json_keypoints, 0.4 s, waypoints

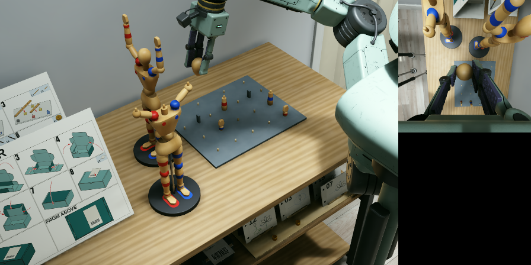R 698 112 331, 5 24 -97, 100 1 6, 31. Base. Camera -206 700 1058, 63 -40 -66, -57 -82 -5
{"arm": {"points": [691.4, 83.8, 447.8, 672.0, 112.0, 330.0, 723.2, 112.6, 332.8]}, "base": [0.0, 0.0, 0.000]}

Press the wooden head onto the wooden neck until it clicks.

{"arm": {"points": [661.5, 160.5, 501.4, 651.3, 184.8, 383.9, 671.5, 184.9, 383.9]}, "base": [0.1, -0.1, 0.000]}
